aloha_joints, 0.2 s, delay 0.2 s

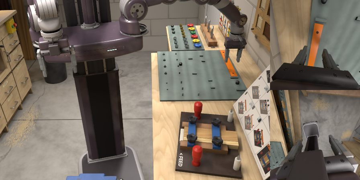R joints -11 -12 36 115 0 41 11, 320 -138 1162, 0 0 -100, 0 -100 0, 94. L joints 95 72 14 44 0 49 70, 17 728 929, 0 0 -100, -28 -96 0, 52. Torso joints 858. Base. Camera 1235 -43 1630, -83 16 -54, 21 98 -4
[1.650, 1.263, 0.245, 0.777, -0.004, 0.856, 1.215, 0.55, -0.185, -0.217, 0.634, 2.012, 0.000, 0.713, 0.184, 1.00, 0.858, 0.000, 0.000, 0.000]

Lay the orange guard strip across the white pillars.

[1.647, 1.397, 0.212, 0.684, -0.004, 0.844, 1.217, 0.56, -0.184, -0.217, 0.635, 2.012, 0.000, 0.713, 0.184, 1.00, 0.858, 0.000, 0.000, 0.000]
